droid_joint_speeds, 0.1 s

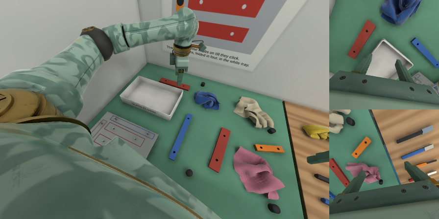R joints 80 66 -64 112 128 -124 87, 457 -340 942, 0 0 -100, 0 -100 0, 110. L joints 94 42 -79 92 126 -120 36, 543 233 945, -1 0 -100, -81 -59 1, 66. Torso joints 268. Base. Head 35 55. Camera 155 41 1291, 47 33 -82, 57 -82 0

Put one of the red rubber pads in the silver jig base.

[0.00, 0.00, 0.00, 0.00, 0.00, 0.00, 0.00, 0.00, -0.22, -0.17, 0.24, -0.70, -0.25, -0.03, -1.18, 0.40, 0.000, 0.000, 0.000, 0.00, 0.00, 0.00]
